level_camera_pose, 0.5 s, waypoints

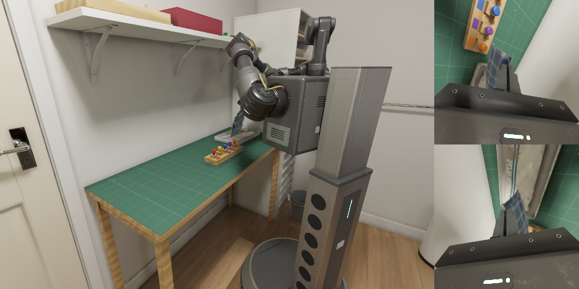R 197 275 1415, -56 80 22, 74 60 -29, 2. L 118 275 1209, -56 80 22, -74 -60 29, 3. Base. Camera 1263, 0 34 94, 100 0 0
R549569604444580522574560471002 L529569552444580522426440529003 B500500500

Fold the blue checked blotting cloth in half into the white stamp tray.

R550568603444580522574561471000 L530569552443580522426439529005 B519501537
